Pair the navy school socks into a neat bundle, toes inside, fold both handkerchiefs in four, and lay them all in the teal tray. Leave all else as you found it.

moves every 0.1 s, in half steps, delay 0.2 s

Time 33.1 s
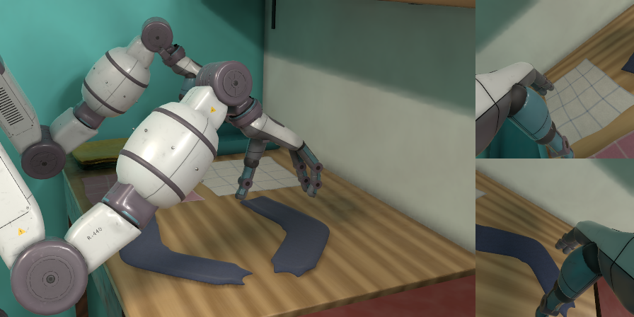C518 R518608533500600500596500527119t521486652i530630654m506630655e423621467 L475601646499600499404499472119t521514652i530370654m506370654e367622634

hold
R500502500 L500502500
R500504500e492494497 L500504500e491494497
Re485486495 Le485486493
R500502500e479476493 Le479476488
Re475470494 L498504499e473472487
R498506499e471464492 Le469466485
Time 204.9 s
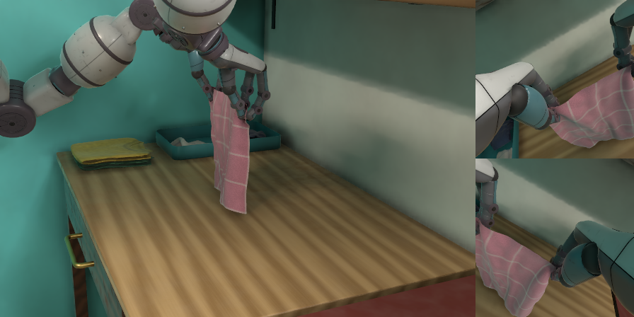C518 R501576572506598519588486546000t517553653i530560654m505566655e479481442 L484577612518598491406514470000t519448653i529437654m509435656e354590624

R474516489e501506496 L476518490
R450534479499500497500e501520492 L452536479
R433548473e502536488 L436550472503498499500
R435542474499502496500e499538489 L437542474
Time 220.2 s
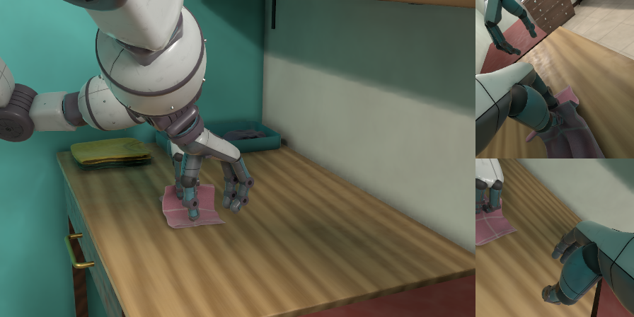C518 R487608513500600500579500562062t521517653i530599655m506599655e464495396 L468625573500600500472500596000t522455654i530437655m506439655e358592620

hold
hold
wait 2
L500514500
L500526500
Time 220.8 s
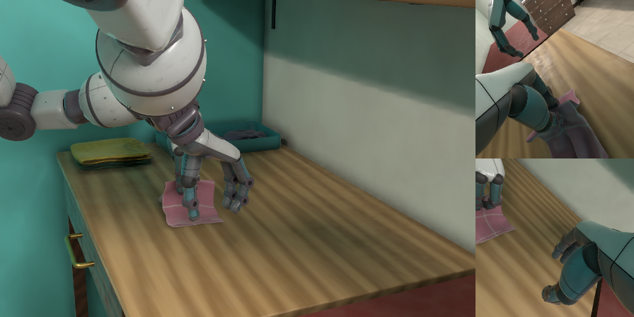C518 R487608512500600500579500562062t521517653i530599655m506599655e464495396 L468623573500600500472500596000t522455654i530437655m506439655e358591620

L498534499
L500532500
L500532500
L500530500
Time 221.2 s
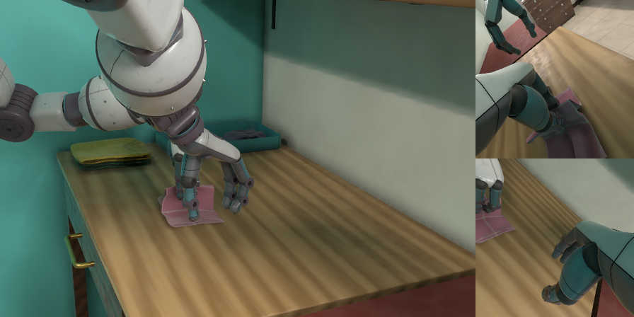C518 R487609512500600500579500562062t521517653i530599655m506599655e464495396 L468627573499600500472500596000t522455654i530437655m506439655e357592620

L498520499
hold
hold
hold
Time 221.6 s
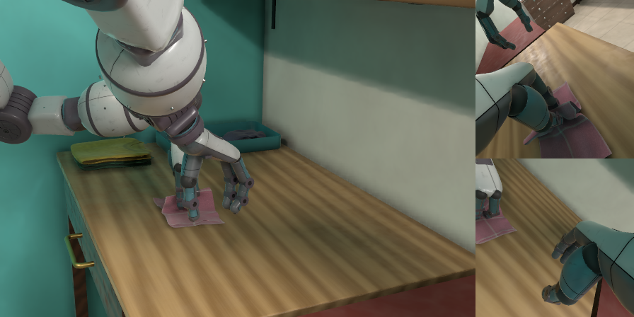C518 R487609512500600500579500562062t521517653i530599655m506599655e464495396 L468632573500600500472500596000t522455654i530437655m506440655e357593619

hold
L500508500
L500512500
L500516500
L502516501m501512493
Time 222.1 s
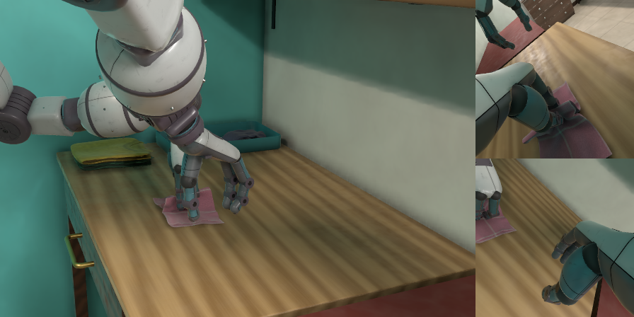C518 R487609512500600500579500562062t521517653i530599655m506599655e464495396 L467633573500600500472500596000t522455654i530437655m506440655e356593619

Lt503473489i499513494m500502497
Lt500500497i500490499m498482501
Lt499519500i499476501m498475501
Lt500523500i499473499m499473500
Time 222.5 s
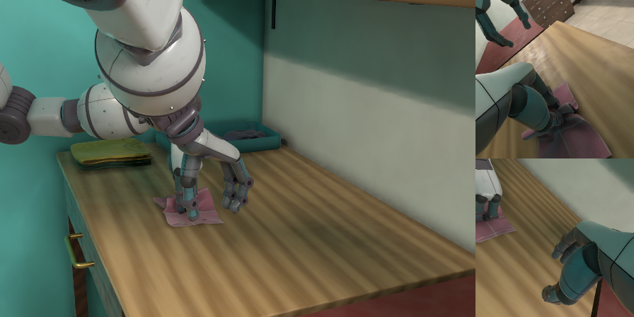C518 R487609512500600500579500562062t521517653i530599655m506599655e464495396 L467635573500600500472500596000t522454654i530436655m507437654e356593618

Lt500524500i500474499m500478499
L498506499t500515499i500482498m500485499
Lt500510499i500489499
Lt500506500i500497500
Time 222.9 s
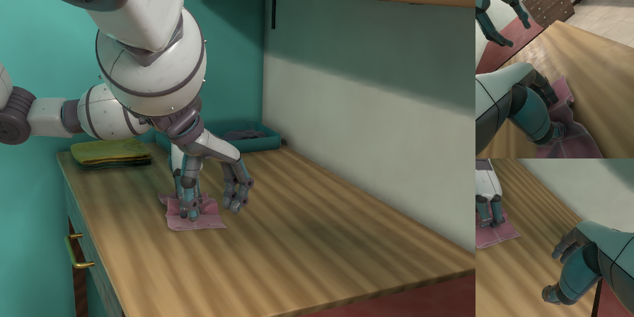C518 R487609512500600500579500562062t521517653i530599655m506599655e464495396 L468635573500600500472500596049t521476653i530407653m506407653e356593618

Lt501489500i500503501m500499501
Lt502473497i500514500m500505500
Lt503461492i500522498m500511499
Lt503466490i500521496m500511498
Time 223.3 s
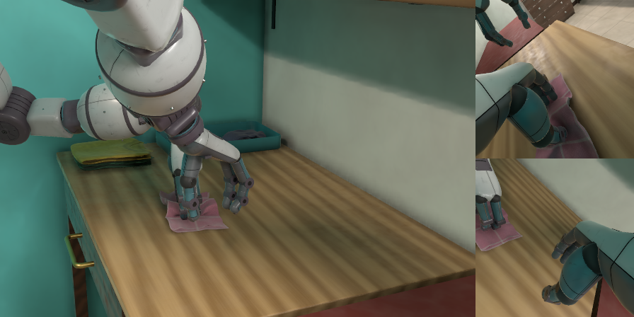C518 R487609512500600500579500562062t521517653i530599655m506599655e464495396 L467635573500600500472500596053t522477652i530403654m506403653e356593618

Lt501483495m500509499
Lt500499501i500503500m500505500
Lt499507504i500499501m500502501
L500502500t499510505i500496502m500500502
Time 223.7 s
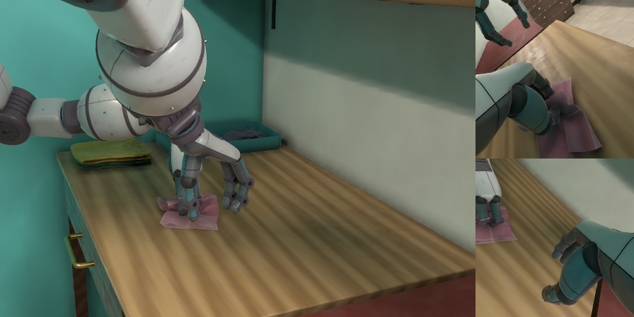C518 R487609512500600500579500562062t521517653i530599655m506599655e464495396 L467636573500600500472500596003t524443645i530423651m506416652e356593618

Lt499510505
Lt499507503i500496501
Lt499505502i500497501
Lt499504501
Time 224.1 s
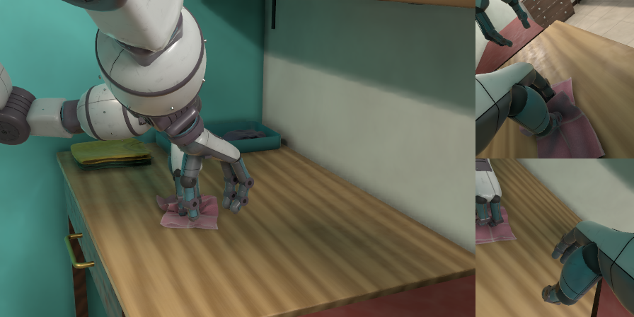C518 R487609512500600500579500562062t521517653i530599655m506599655e464495396 L468635573500600500472500596014t522453651i530420653m506418653e356593618

Lt499504501i500498501
Lt500504501i500498501m500499501
Lt500504501i500497501
Lt500504501
hold
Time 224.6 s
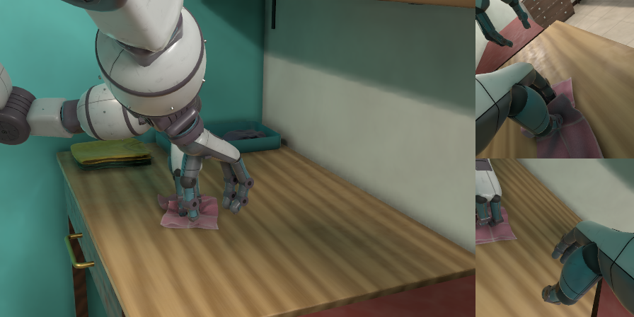C518 R487609512500600500579500562062t521517653i530599655m506599655e464495396 L468635573500600500472500596018t522456652i530419654m506417654e356593618

hold
Lt500503501
L500494500
L500470500
L500448500m500499500
L500436500t500507500i500502500m500501500
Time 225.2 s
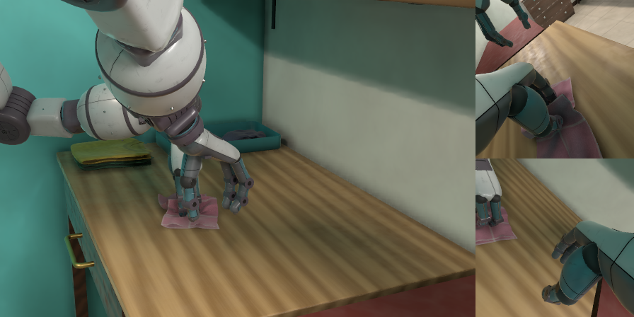C518 R487609512500600500579500562062t521517653i530599655m506599655e464495396 L467635573500600500472500596022t522459652i530417654m506417654e356593618

L496436511501492498500t500510500i500498500m500497500e500492513
L495432532504480493500t500512500i500494500m500494500e477496518
L492434554506468487500t500510500i500492500m500492500
L493444571505464485500i500495500m500495500
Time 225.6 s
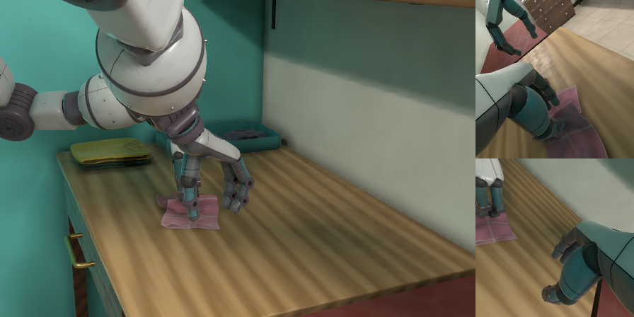C518 R487609512500600500579500562062t521517653i530599655m506599655e464495396 L467623573501600500471500596029t521465653i530416654m506416654e357591621

L491460583503462486500
L495472589501462485500
L496478592501462485500
L496482592501462485500e441502507
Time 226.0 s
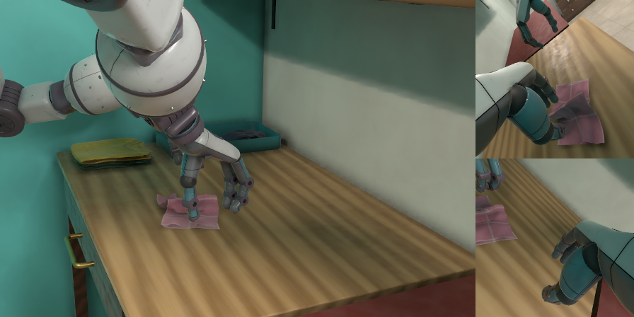C518 R487608512500600500579500562062t521517653i530599655m506599655e464495396 L466612587509600505449500586046t521475653i530409654m506409654e347590626

L496486594501462485500e445504500
L496490594500462487500e449506495
L498492594499460489500
L498494594498460489500
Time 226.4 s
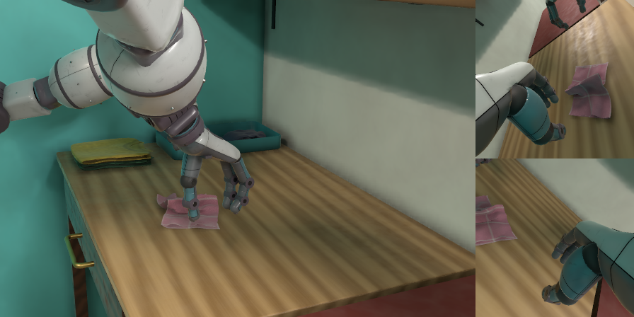C518 R487609513500600500579500562062t521517653i530599655m506599655e464495396 L466608605516598508428506570046t521475653i530409654m506409654e335590628

L498498594497460490500
L498498594496462492500e477510486
L499498595496460494500
L501502596495460496500
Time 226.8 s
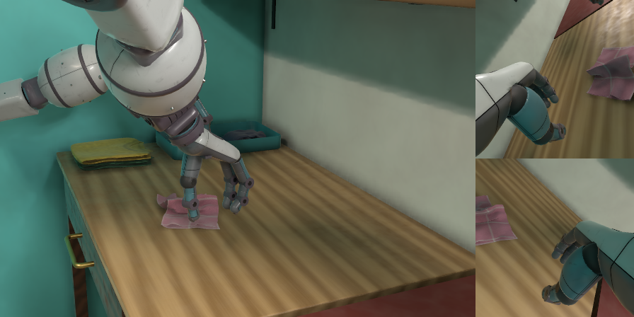C518 R487609512500600500579500562062t521517653i530599655m506599655e463495396 L466606625521597511413513547046t521475653i530409654m506409654e327591627

L501504596492460497500
L501504596492460497500
L501506596494460500500e517510487
L501506596492460504500
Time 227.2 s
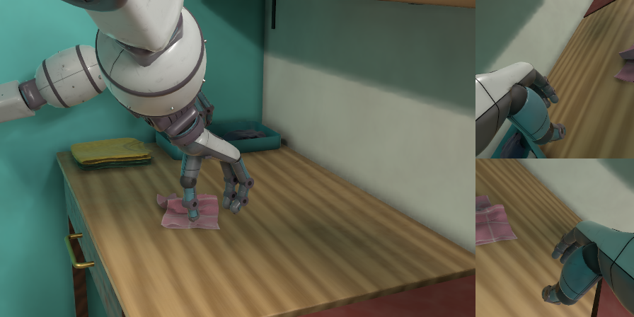C518 R487609512500600500579500562062t521517653i530599655m506599655e463495396 L466606641520597512405517525046t521475653i530409654m506409654e326593625

R500500500 L501508596492460506500
L503510596492460506500
L503512596493460508500
L504514594494460511500
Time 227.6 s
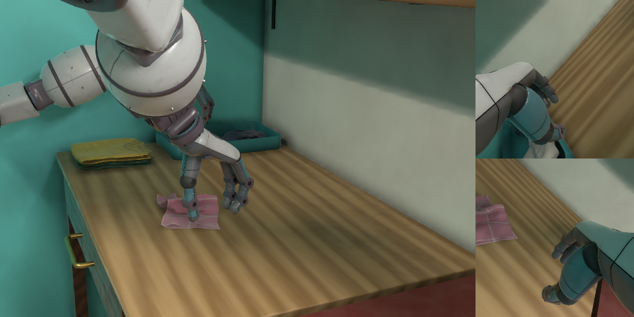C518 R487609512500600500579500562062t521517653i530599655m506599655e464495396 L465607663515598510402516494046t521475653i530409654m506409654e330594624

L504514594494460511500
L502518594494462511500
L502520594494462511500e558484509
L504524594495462513500
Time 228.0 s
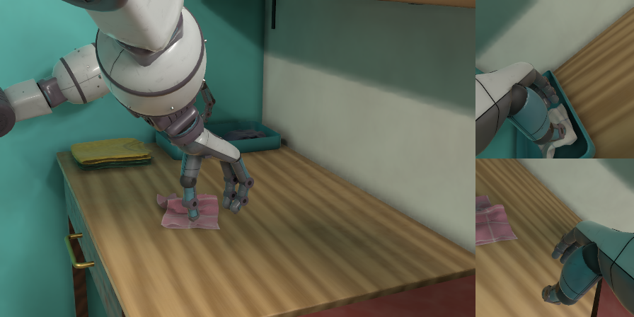C518 R487608513500600500579500562062t521517653i530599655m506599655e464495396 L465610682507599507406509467046t521475653i530409654m506409654e339592626

L503520573498470512500
L502512539500484506500
L501504509501494503500
L501500498
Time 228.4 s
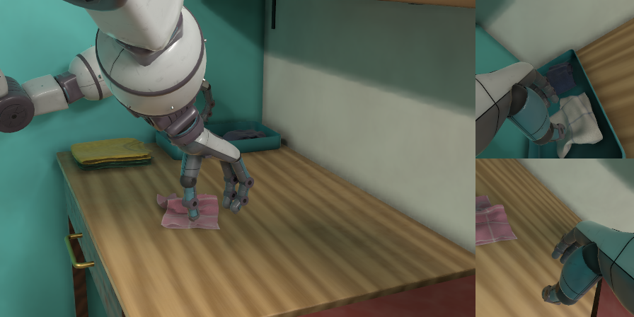C518 R487609513500600500579500562062t521517653i530599655m506599655e464495396 L465614700498600503417500445046t521475653i530409654m506409654e350588629

hold
hold
hold
L499516521498494499500t500497500i500503500m500503500
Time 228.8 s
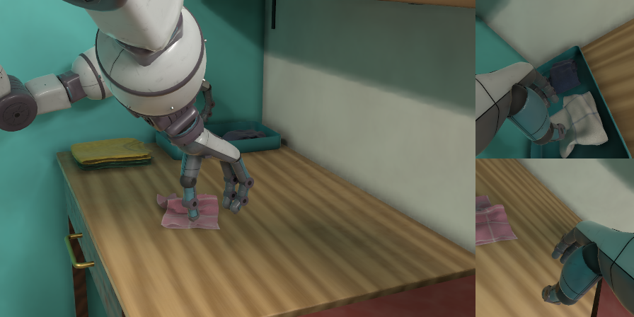C518 R487608512500600500579500562062t521517653i530599655m506599655e464495396 L465614701497600504418499442046t521475653i530409654m506409654e351588629

L495532539496488499500i500501500m500501500
L493546546494484498500t501486498i500508499m500504499
L495552540494484498500t500499500i500502500m500502500
L497558528496482499500t500495500i500504500m500502500
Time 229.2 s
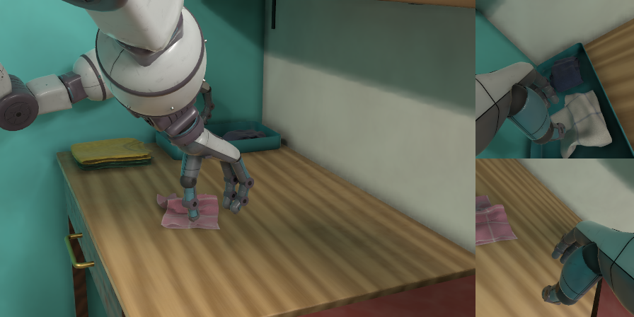C518 R487609512500600500579500562062t521517653i530599655m506599655e464495396 L465616703496600503420499440043t521474653i530410654m506410654e352587629

L498558518496484499500t501488497i500509498m500506499
L499548508498490499500t500501500i501500500m500500501
L499534504t499508501i500495501m500499501
L500526500
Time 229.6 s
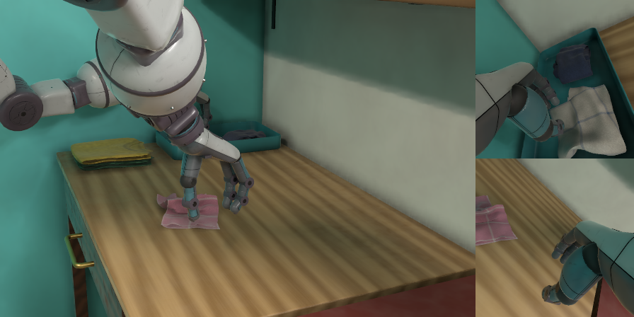C518 R487609513500600500579500562062t521517653i530599655m506599655e464495396 L464629710497600498428497431028t522464652i530417654m506414654e355587628

L500524500m500499500
L500514500
hold
hold
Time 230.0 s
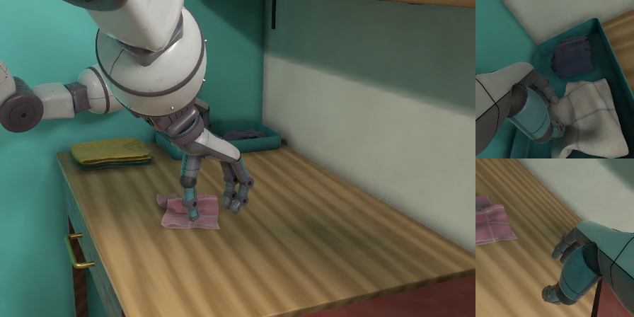C518 R487609513500600500579500562062t521517653i530599655m506599655e464495396 L464634711497600498429497429038t521471653i530413654m506413655e355588627

L501506498500500500500
hold
Lt500497500i500502500m500504500
L499506497t500495500i500504500m500505500
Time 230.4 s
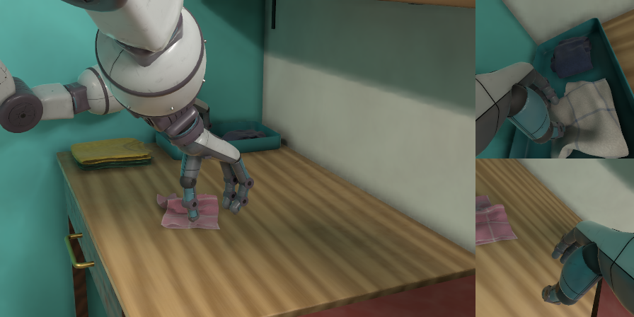C518 R487609512500600500579500562062t521517653i530599655m506599655e464495396 L464635711498600498429497429038t521471653i530413654m506413655e355588626

L497506497m500505500
L496506494t500496500i500504500m500505500
L496504494i500504500m500505500
L496504494t500497500i500504500m500505500
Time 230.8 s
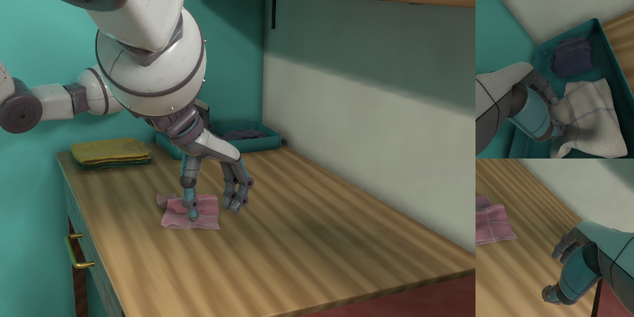C518 R487609512500600500579500562062t521517653i530599655m506599655e464495396 L464635711498600499429498429030t521468653i529416654m506418655e355588626

L497504497497500501500t501497501i500504501m500505500
L495504496i500504501m500505500
L495504496t500496500i501505500m500505500
L496506494499500502500t500494500i501507500m500505500
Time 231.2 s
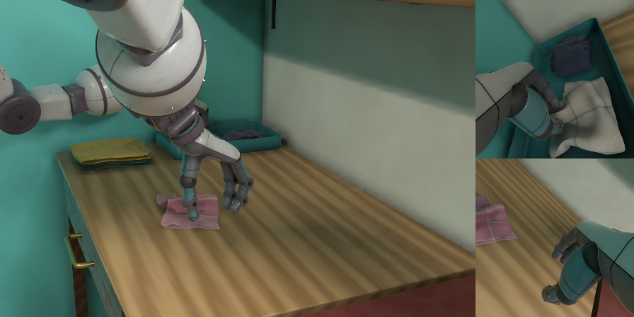C518 R487609512500600500579500562062t521517653i530599655m506599655e464495396 L463635710498600498429498429022t521464653i529420654m506423655e354589626

L496506494i500507500m500505500
Lt500495500i500506500m500506500
L495506496t500494500i500507500m500506500
L495504496497500501500t500494500i500507500m500506500
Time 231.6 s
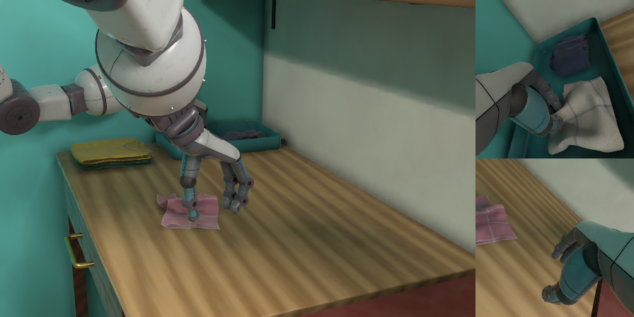C518 R487609512500600500579500562062t521517653i530599655m506599655e464495396 L462634709498600498429497429009t521459654i530428655m506430655e353589625

Lt500494500i500508499m500506500
L497506497t500493499m500504499
L499506497499500502500t501490497i499509497m500504498
Lt503475491i499517493m501509495
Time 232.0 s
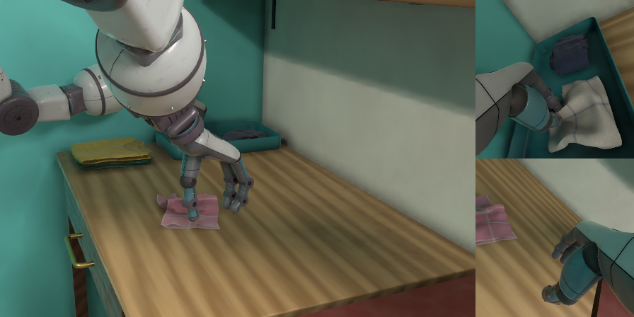C518 R487609512500600500579500562062t521517653i530599655m506599655e464495396 L462634708497600497429496429000t521455654i530434656m506437656e353589625

Lt504462484i498525489m501513493
Lt505458481i497528487m501514493
hold
L500504500
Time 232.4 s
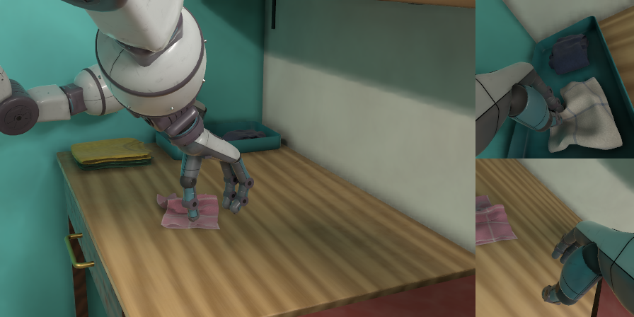C518 R487609512500600500579500562062t521517653i530599655m506599655e464495396 L461634708497600497429496429000t521454654i532437655m506439655e353589625

Lm503510494
hold
hold
Lm500511493
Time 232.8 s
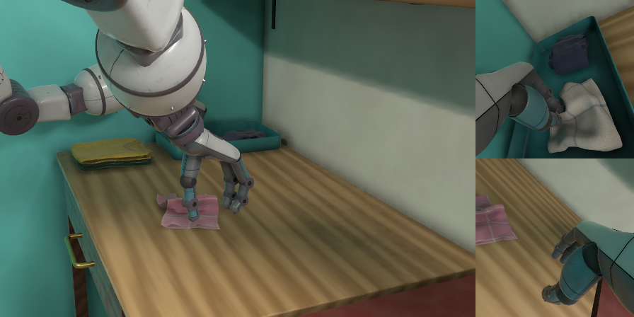C518 R487609512500600500579500562062t521517653i530599655m506599655e464495396 L461634708497600497429495429000t520454654i530438655m505441654e353589625

hold
L500502500
L500494500
L500480500
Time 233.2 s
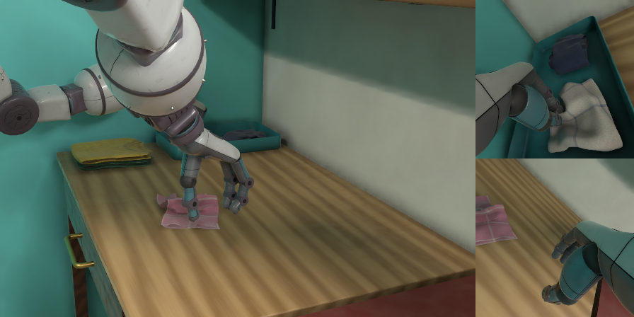C518 R487609512500600500579500562062t521517653i530599655m506599655e464495396 L461634708497600497429495429000t520454654i531438655m506441654e353589625

L500462500
L502444494
L506432481
L508438475
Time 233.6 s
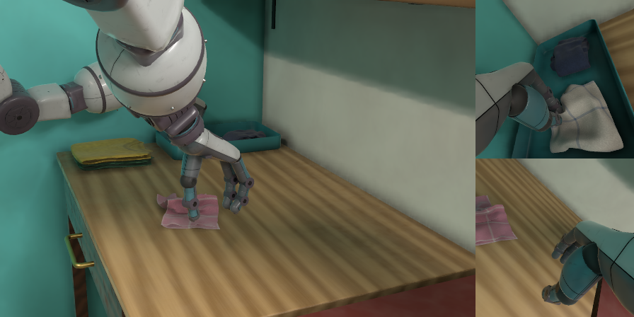C518 R487608513500600500579500562062t521517653i530599655m506599655e464495396 L461631708497600497429495429000t520454654i531438655m506441654e353589626

L506466483
L502492494
hold
hold
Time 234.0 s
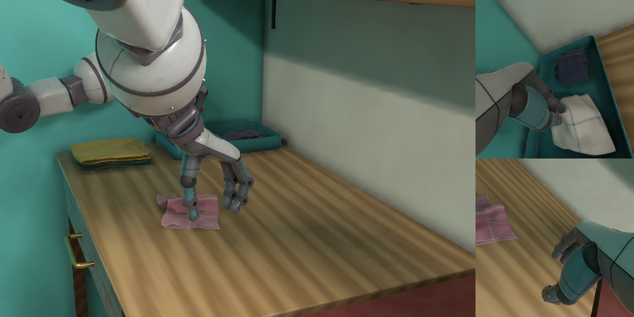C518 R487608512500600500579500562062t521517653i530599655m506599655e464495396 L463619705497600497429496429000t520454654i531438655m506441654e353588627

hold
hold
hold
L500498500
hold
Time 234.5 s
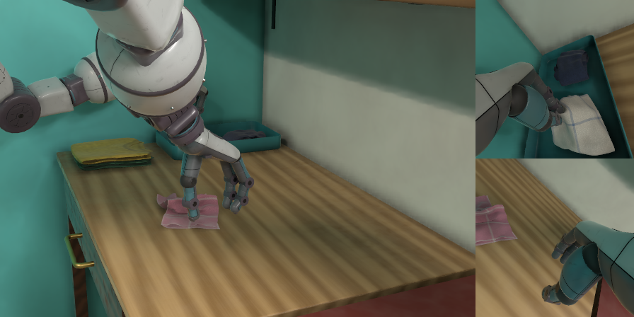C518 R487608513500600500579500562062t521517653i530599655m506599655e464495396 L463620705497600497429495429000t520454654i531438655m506441654e353588627

L498500499
hold
hold
hold
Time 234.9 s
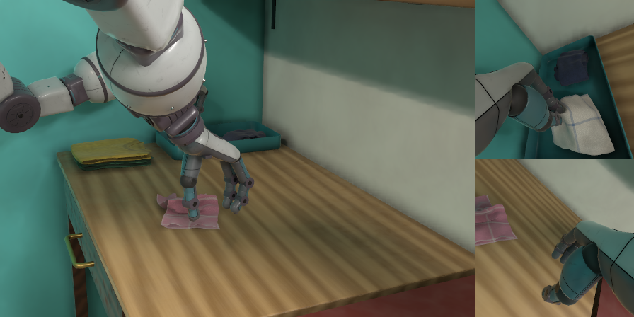C518 R487609513500600500579500562062t521517653i530599655m506599655e464495396 L463619705497600497429495429000t520454654i531438655m506441654e353588627

hold
L494468485501504498500
L489436471503506497500
L483412464504508495500
L481414464504508495500
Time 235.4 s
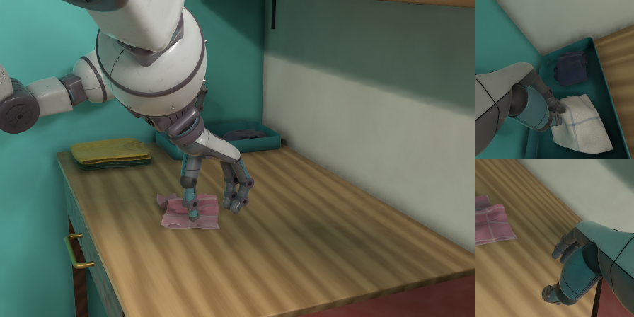C518 R487609513500600500579500562062t521517653i530599655m506599655e464495396 L462616703497600497428496431000t520454654i531438655m506441654e353588627

L481414464502510494500
L483418463501510496500
L483416464501510496500
L483416463503510497500
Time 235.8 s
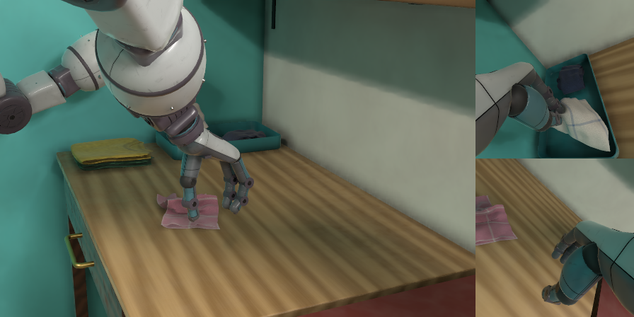C518 R487609512500600500579500562062t521517653i530599655m506599655e463495396 L459599696502600500424502435000t520454654i531438655m506441654e347589627

L484416461503510497500
L486416459501510496500
L488418456501510496500e508492509
L491420453501510496500
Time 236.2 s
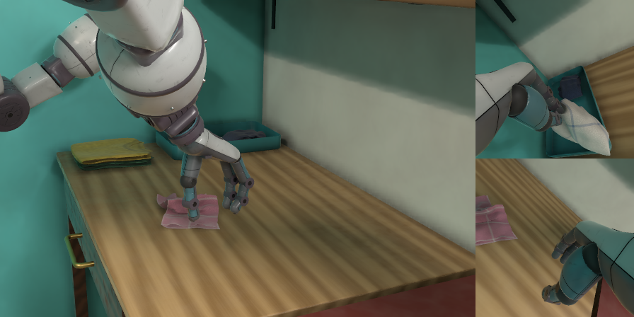C518 R487609513500600500579500562062t521517653i530599655m506599655e464495396 L456582688505600503420506440000t520454654i531438655m506441654e345588630

L493424447501508496500
L498424444501508496500
L503432436501510496500
L509440431503510497500
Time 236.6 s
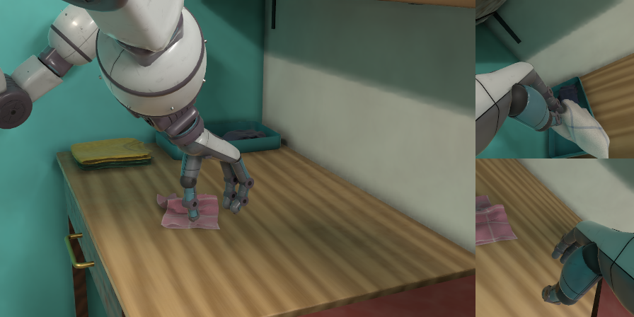C518 R487609513500600500579500562062t521517653i530599655m506599655e464495396 L454566679508600504417510445000t520454654i531438655m506441654e346587631

L516452423504510495500
L523460419502510494500
L530476417501510496500
L537488417501510496500
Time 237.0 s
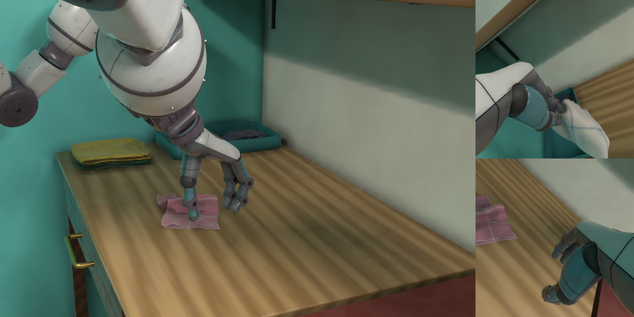C518 R487609513500600500579500562062t521517653i530599655m506599655e464495396 L456556667511599507414513450000t520454654i531438655m506441654e350585632

L540502419502510494500
L543510417502510494500e526520462
L542518421504508495500
L542520426502508494500
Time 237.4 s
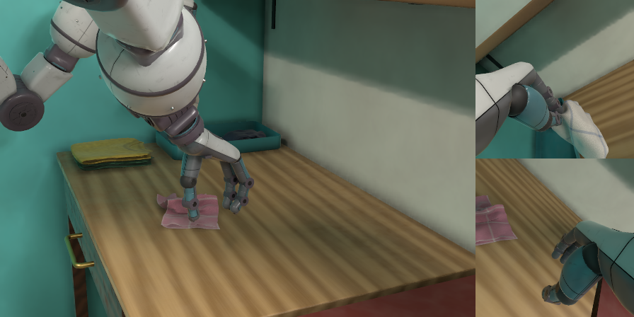C518 R487609513500600500579500562062t521517653i530599655m506599655e464495396 L464553649516598507411518457000t520454654i531438655m506441654e356587628

L527514452501506496500
L511506480
hold
hold
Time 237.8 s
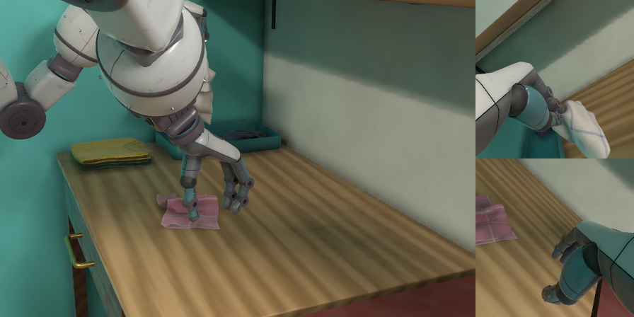C518 R487609512500600500579500562062t521517653i530599655m506599655e464495396 L471556636519598508410521462000t520454654i531438655m506441654e360591621

hold
hold
hold
hold
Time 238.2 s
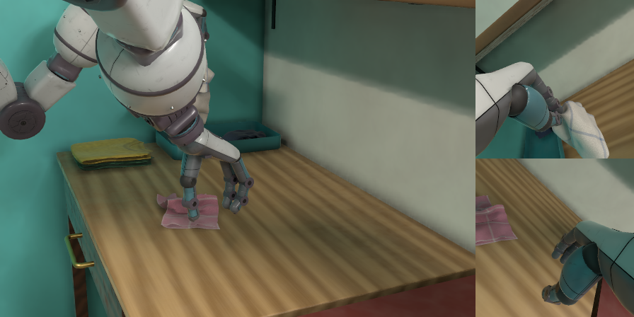C518 R487609513500600500579500562062t521517653i530599655m506599655e464495396 L471556636519598508410521462000t520454654i531438655m506441654e359591621

hold
hold
hold
hold
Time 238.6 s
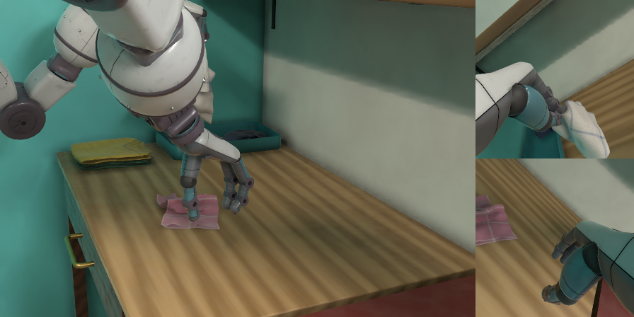C518 R487609513500600500579500562062t521517653i530599655m506599655e464495396 L471556636519598508410521462000t520454654i531438655m506441654e359591621

hold
hold
hold
hold
